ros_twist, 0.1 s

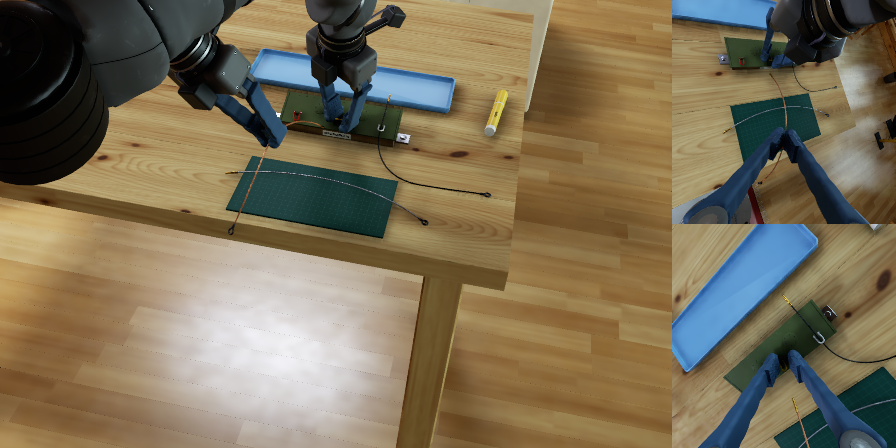R 639 -437 835, 31 -2 -95, -58 -79 -17, 14. L 461 -360 912, 29 -52 -81, -49 -80 34, 0. Camera -504 -520 1582, 76 5 -64, 11 -99 5

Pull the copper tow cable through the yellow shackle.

right_twist: {linear: {x: 0.003, y: 0.004, z: 0.000}, angular: {x: 0.00, y: 0.00, z: 0.00}}
right_gripper: {position: 0.009}
left_twist: {linear: {x: 0.003, y: 0.003, z: 0.000}, angular: {x: 0.00, y: 0.00, z: 0.00}}
left_gripper: {position: 0.000}
